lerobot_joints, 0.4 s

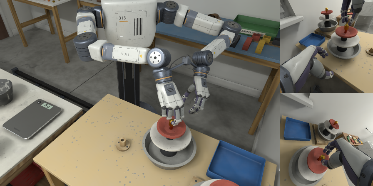R joints 90 3 -82 58 58 -69 48, 720 58 207, 4 1 -100, 98 18 4, 24, tips 15 27 125, 24 67 126, 6 66 125, -10 40 66, -21 39 59. L joints 68 60 -77 113 52 -50 82, 579 182 117, 8 -49 -87, -98 -18 1, 60, tips 15 -9 125, 24 -84 125, 6 -84 125, -10 -40 66, -22 -39 60. Torso joints 635. Base. Camera 1250 -162 782, -76 14 -63, 18 98 0
{"right_j1.pos": 90.4, "right_j2.pos": 3.0, "right_j3.pos": -82.1, "right_j4.pos": 57.6, "right_j5.pos": 57.7, "right_j6.pos": -68.9, "right_j7.pos": 47.8, "right_grip.pos": 25, "right_thumb_x.pos": 14.9, "right_thumb_y.pos": 27.5, "right_thumb_z.pos": 124.7, "right_index_x.pos": 23.6, "right_index_y.pos": 66.6, "right_index_z.pos": 125.5, "right_middle_x.pos": 6.1, "right_middle_y.pos": 66.2, "right_middle_z.pos": 125.3, "right_ring_x.pos": -9.5, "right_ring_y.pos": 40.4, "right_ring_z.pos": 65.6, "right_little_x.pos": -21.3, "right_little_y.pos": 38.9, "right_little_z.pos": 59.3, "left_j1.pos": 68.5, "left_j2.pos": 60.2, "left_j3.pos": -77.1, "left_j4.pos": 113.0, "left_j5.pos": 51.5, "left_j6.pos": -49.7, "left_j7.pos": 82.4, "left_grip.pos": 62, "left_thumb_x.pos": 14.8, "left_thumb_y.pos": -9.5, "left_thumb_z.pos": 124.6, "left_index_x.pos": 24.1, "left_index_y.pos": -84.5, "left_index_z.pos": 125.4, "left_middle_x.pos": 6.5, "left_middle_y.pos": -84.3, "left_middle_z.pos": 125.1, "left_ring_x.pos": -10.1, "left_ring_y.pos": -40.3, "left_ring_z.pos": 65.7, "left_little_x.pos": -21.5, "left_little_y.pos": -39.3, "left_little_z.pos": 59.6, "t1.pos": 634.6, "forward.pos": 0.0, "left.pos": 0.0, "turn_left.pos": 0.0}

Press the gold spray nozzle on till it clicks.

{"right_j1.pos": 90.3, "right_j2.pos": 3.0, "right_j3.pos": -82.1, "right_j4.pos": 57.6, "right_j5.pos": 57.7, "right_j6.pos": -68.8, "right_j7.pos": 47.8, "right_grip.pos": 7, "right_thumb_x.pos": 15.0, "right_thumb_y.pos": 37.3, "right_thumb_z.pos": 123.9, "right_index_x.pos": 23.6, "right_index_y.pos": 60.7, "right_index_z.pos": 125.5, "right_middle_x.pos": 6.1, "right_middle_y.pos": 56.5, "right_middle_z.pos": 124.8, "right_ring_x.pos": -9.6, "right_ring_y.pos": 40.0, "right_ring_z.pos": 65.1, "right_little_x.pos": -21.0, "right_little_y.pos": 38.6, "right_little_z.pos": 58.7, "left_j1.pos": 68.4, "left_j2.pos": 60.2, "left_j3.pos": -77.2, "left_j4.pos": 113.0, "left_j5.pos": 51.5, "left_j6.pos": -49.6, "left_j7.pos": 82.4, "left_grip.pos": 62, "left_thumb_x.pos": 14.8, "left_thumb_y.pos": -10.2, "left_thumb_z.pos": 124.5, "left_index_x.pos": 24.1, "left_index_y.pos": -84.3, "left_index_z.pos": 125.4, "left_middle_x.pos": 6.4, "left_middle_y.pos": -84.3, "left_middle_z.pos": 125.1, "left_ring_x.pos": -10.1, "left_ring_y.pos": -40.3, "left_ring_z.pos": 65.8, "left_little_x.pos": -21.3, "left_little_y.pos": -39.3, "left_little_z.pos": 59.7, "t1.pos": 634.5, "forward.pos": 0.0, "left.pos": -0.1, "turn_left.pos": 0.0}
